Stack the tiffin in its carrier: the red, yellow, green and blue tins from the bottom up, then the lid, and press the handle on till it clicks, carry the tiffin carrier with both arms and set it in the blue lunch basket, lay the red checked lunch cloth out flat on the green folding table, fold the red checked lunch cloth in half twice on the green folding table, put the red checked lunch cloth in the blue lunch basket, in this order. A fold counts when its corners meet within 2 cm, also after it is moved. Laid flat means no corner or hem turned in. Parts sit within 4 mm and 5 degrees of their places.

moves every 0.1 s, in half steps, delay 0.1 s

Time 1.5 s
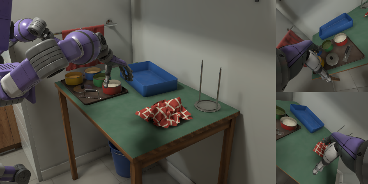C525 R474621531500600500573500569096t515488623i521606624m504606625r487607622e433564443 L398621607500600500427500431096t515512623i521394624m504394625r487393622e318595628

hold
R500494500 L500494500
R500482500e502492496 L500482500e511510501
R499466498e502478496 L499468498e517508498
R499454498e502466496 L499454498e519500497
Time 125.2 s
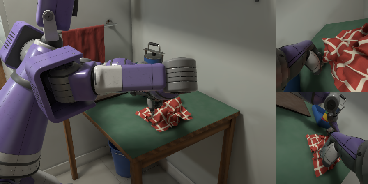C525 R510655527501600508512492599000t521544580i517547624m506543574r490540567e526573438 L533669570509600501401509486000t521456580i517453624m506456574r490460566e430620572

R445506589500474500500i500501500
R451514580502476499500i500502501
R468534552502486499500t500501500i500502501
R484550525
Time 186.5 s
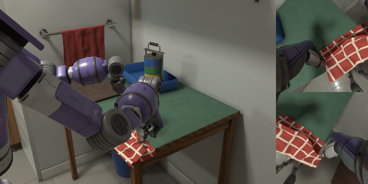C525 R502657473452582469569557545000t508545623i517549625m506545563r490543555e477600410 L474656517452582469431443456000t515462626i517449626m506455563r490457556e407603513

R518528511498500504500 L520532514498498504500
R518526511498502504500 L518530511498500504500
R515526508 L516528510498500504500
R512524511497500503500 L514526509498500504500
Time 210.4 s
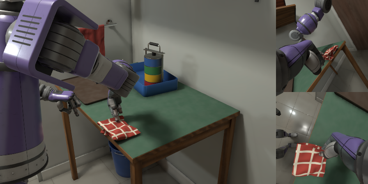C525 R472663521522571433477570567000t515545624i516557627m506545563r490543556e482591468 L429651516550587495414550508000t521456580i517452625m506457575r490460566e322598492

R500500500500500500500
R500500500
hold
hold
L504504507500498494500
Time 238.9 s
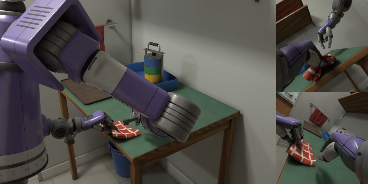C525 R496651498491589545482455587005t515532625i516560626m507544574r490540566e518586391 L471660501569568526437574476000t515461625i517447626m506455563r490457556e356622461

R544494459513506502500 L516452512497498508500
R550494454514506501500 L520446517497496508500
R551494452514506501500 L521444521496496511500
R550494454515506502500 L520444523496496511500
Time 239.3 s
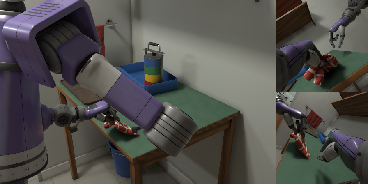C525 R505649489492585553486447583005t515532625i516560626m507544574r490540566e513586380 L474649504564573525432569473000t515461625i517447626m506455563r490457556e357622462

R551494455515506502500e470508457 L520442525496498511500e518506532
R550496456513508502500 L518442527496496511500e522506540
R548496455513508502500 L518438532495496512500e530506543
R544494462513506502500 L515438532493496514500e534506545
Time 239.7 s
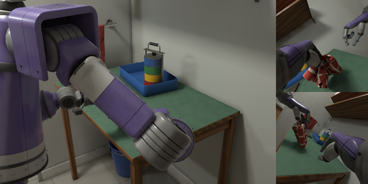C525 R516648480493579561491438578005t515533625i516560626m507544574r490540566e508587372 L478638509557579524428562469000t515461625i517447626m506455563r490457556e362624470

R538496467511504501500 L515436535493496514500e536502565
R529496475508504501500 L509446532495496512500e531498566
R520498483506504500500 L508458527495498510500e528496550
R511500491 L505476514
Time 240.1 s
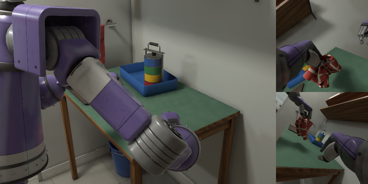C525 R522647475495575566494433574005t515532625i516560626m507544574r490540566e506587369 L479627516549584522423554465000t515461625i517447626m506455563r490457556e368624481

L502488506500500503500
hold
hold
hold
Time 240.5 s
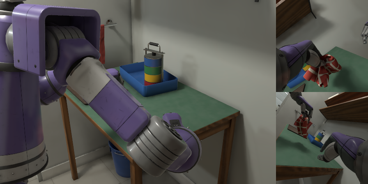C525 R522647474495574567494433574005t515532625i516560626m507544574r490540566e506587369 L480625517548585522423553465000t515461625i517447626m506455563r490457556e369623483

hold
hold
R496498498
hold
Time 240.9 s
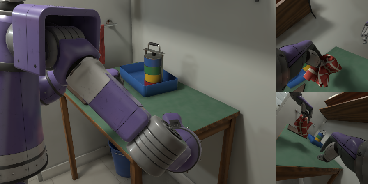C525 R522647474495574567494433574005t515532625i516560626m507544574r490540566e506587369 L480625517548585522423553465000t515461625i517447626m506455563r490457556e369623482

hold
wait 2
B501502497
B502506493
B504511487
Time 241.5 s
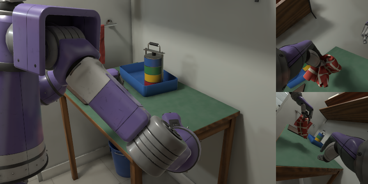C525 R522647474495574567495433574005t515532625i516560626m507544574r490540566e505587368 L480625516548585522423553466000t515461625i517447626m506455563r490457556e369623484

B505515483
B507519478
B509522473
B510526469
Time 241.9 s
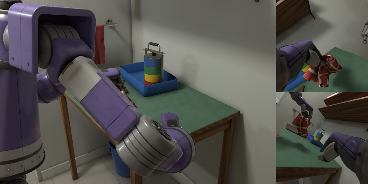C525 R520646474499574567498433574005t515532625i516560626m507544574r490540566e496587369 L481625519549585519421553470000t515461625i517447626m506455563r490457556e368623493

B511529466
B512532462
B514533460
B515536457
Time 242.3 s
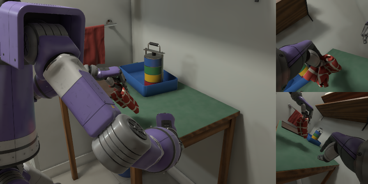C525 R517646474505574567506433574005t515532625i516560626m507544574r490540566e482587372 L482625522551585514418553478000t515461625i517447626m506455563r490457556e368623509

B515537456
B516539453
B516539452
B516540452
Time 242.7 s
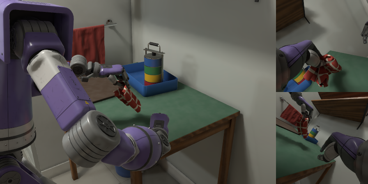C525 R513646474514574565516433573005t515532625i516560626m507544574r490540566e465587378 L485625527553585507416553489000t515461625i517447626m506455563r490457556e370623528

B516540452
B516539453
B516537454
B515536456
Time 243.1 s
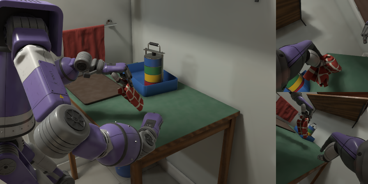C525 R509646475523574563525433570005t515532625i516560626m507544574r490540566e449587387 L488625531553585500415553500000t515461625i517447626m506455563r490457556e375623548

B514534459
B513532462
B512530464
B510527468
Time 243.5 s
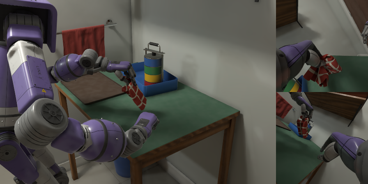C525 R506646476530574560533433566005t515532625i516560626m507544574r490540566e436587395 L492625534553585494416553510000t515461625i517447626m506455563r490457556e381623564

R502500499 B509524472
B507519477
B506516481
B504512485
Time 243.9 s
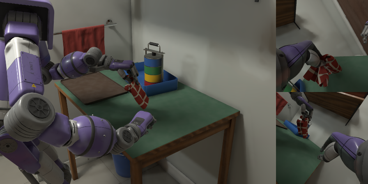C525 R504646478534574557538433564005t515532625i516560626m507544574r490540566e430587400 L494625536552585490417553516000t515461625i517447626m506455563r490457556e384623572

B503507491
hold
hold
hold
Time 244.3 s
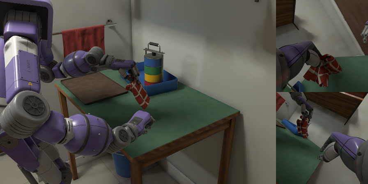C525 R504646478536574556540433563005t515532625i516560626m507544574r490540566e427587402 L495625537552585489417553518000t515461625i517447626m506455563r490457556e387623576

hold
hold
hold
hold
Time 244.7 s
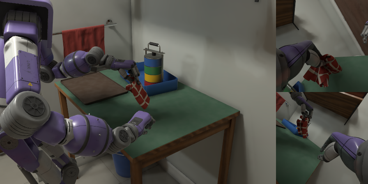C525 R504646477536574556540433563005t515532625i516560626m507544574r490540566e427587402 L495625537552585489417553518000t515461625i517447626m506455563r490457556e387623576

hold
hold
hold
L500500503
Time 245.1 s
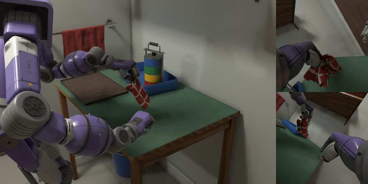C525 R504646477536574556540433563005t515532625i516560626m507544574r490540566e427587402 L495625537552585489417553518000t515461625i517447626m506455563r490457556e387623576

L495498518500498500500
L490496540500494500500
L481496570500490500500
L476494591500486500500
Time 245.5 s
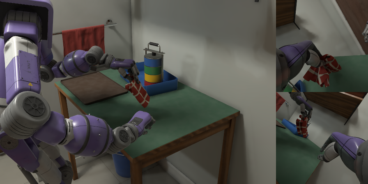C525 R504646477536574556540433563005t515532625i516560626m507544574r490540566e427587402 L494625542552585490417553516000t515461625i517447626m506455563r490457556e383623580

L474492603500484500500
L472492607500484500500
L473492606500484500500
L475492605500484500500
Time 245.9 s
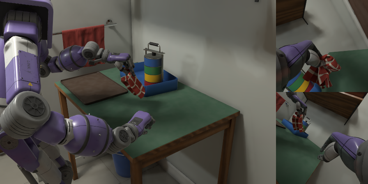C525 R504646477536574557540433563005t515532625i516560626m507544574r490540566e427587402 L488623563553585495416553507000t515461625i517447626m506455563r490457556e374618590

L473492609500482500500
L472494607500482500500
L472494607501484502500
L475492605501484502500
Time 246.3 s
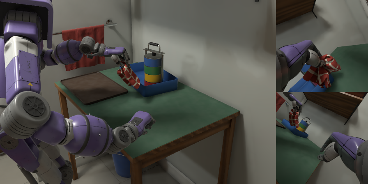C525 R504646477536574557540433563005t515532625i516560626m507544574r490540566e427587402 L483622585553585501415553497000t515461625i517447626m506455563r490457556e364611600

L473492609502482499500
L473494606500482500500
L473494606500484500500
L479492606501484502500
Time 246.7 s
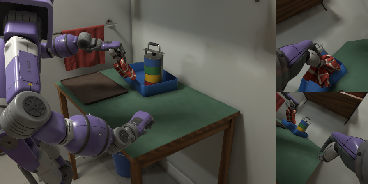C525 R504646477536574557540433563005t515532625i516560626m507544574r490540566e427587402 L477620608552585508416553487000t515461625i517447626m506455563r490457556e357603607

L489494608501482502500
L500496609500482500500
L515498604502482499500
L529498597502486499500
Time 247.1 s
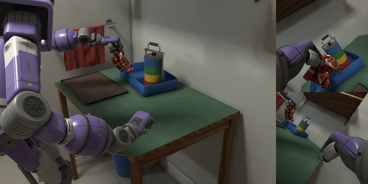C525 R504646477536574556540433563005t515532625i516560626m507544574r490540566e427587402 L475619630551585514418553477000t515461625i517447626m506455563r490457556e357598613

L543500585500492500500
L552502577
L561504569
L568504562
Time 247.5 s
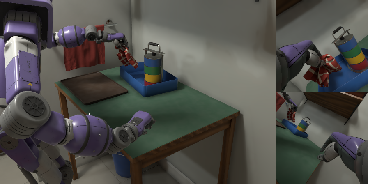C525 R504646477536574556540433563005t515532625i516560626m507544574r490540566e427587402 L484619648550585516420553473000t515461625i517447626m506455563r490457556e369593621

L574506554
L580506549
L579506545
L580506542
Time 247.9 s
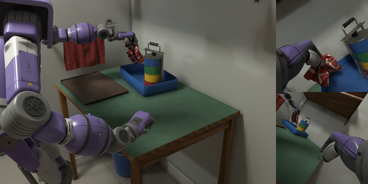C525 R504646477536574556540433563005t515532625i516560626m507544574r490540566e427587402 L499620660550585516420553473000t515461625i517447626m506455563r490457556e386589626

L563506532
L547504523
L525504510
hold
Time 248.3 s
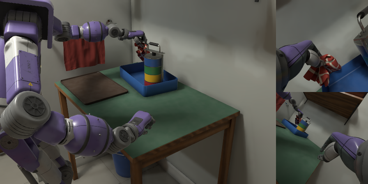C525 R504646477536574556540433563005t515532625i516560626m507544574r490540566e427587402 L511621667550585516420553473000t515461625i517447626m506455563r490457556e398586626

hold
L502500499
hold
hold
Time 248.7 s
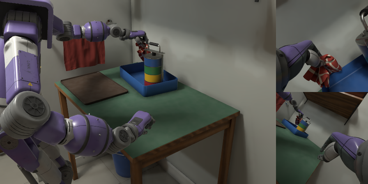C525 R504646477536574556540433563005t515532625i516560626m507544574r490540566e427587402 L511621666550585516420553473000t515461625i517447626m506455563r490457556e399586626

hold
hold
hold
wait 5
L501518502
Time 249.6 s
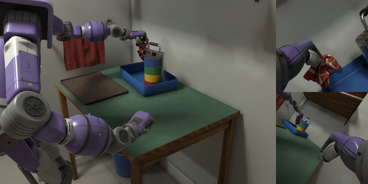C525 R504646477536574556540433563005t515532625i516560626m507544574r490540566e427587402 L511621666550585516420553473000t515461625i517447626m506455563r490457556e399586626

L503536503
L504552502
L505554503
L504558502
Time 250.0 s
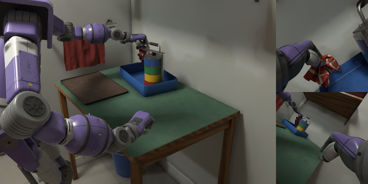C525 R504646477536574556540433563005t515532625i516560626m507544574r490540566e427587402 L512629667550585516420553473000t515461625i517447626m506455563r490457556e402587625

L500556500
L493546492500500503500
L487536482
L483524475498500504500
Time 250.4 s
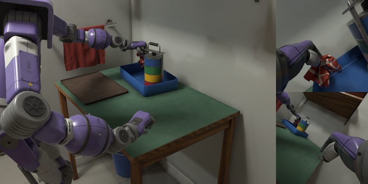C525 R504646477536574556540433563005t515532625i516560626m507544574r490540566e427587402 L512639666550585516419552473000t515461625i517447626m506455563r490457556e403589623

L482522473498500507500e475526490
L480524475498498507500e475530484
L480524475500500506500e477530483
L480524475498500507500e480526483
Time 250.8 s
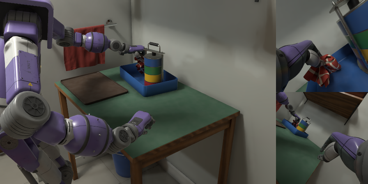C525 R504646477536574556540433563005t515532625i516560626m507544574r490540566e427587402 L508644660546587515417549472000t515461625i517447626m506455563r490457556e399595620

L480526475498500510500
L483524478497500508500
L483528478497500508500
L484528479496500511500
